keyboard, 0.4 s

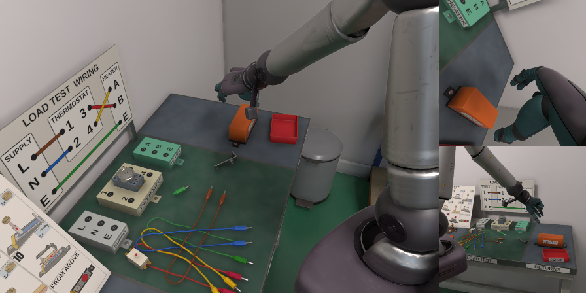R 35 532 783, 21 82 53, -93 -1 38, 83, tips 15 -2 125, 23 95 125, 6 96 125, -10 40 66, -22 39 60. Camera 696, -3 67 74, 100 4 0

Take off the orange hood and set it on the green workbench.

> x1
